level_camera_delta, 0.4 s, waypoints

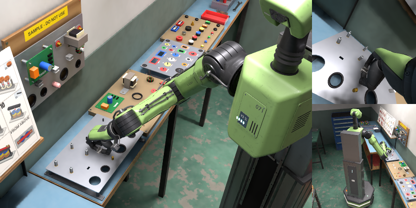R -120 990 925, 2 99 11, -91 -2 41, 3, tips 18 33 106, 18 58 108, 7 45 63, -10 43 56. Base. Camera 1011, 5 63 77, 100 -8 0

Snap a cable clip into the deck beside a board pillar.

R500511502499502499497t505525485i507475479m500500500r500500500
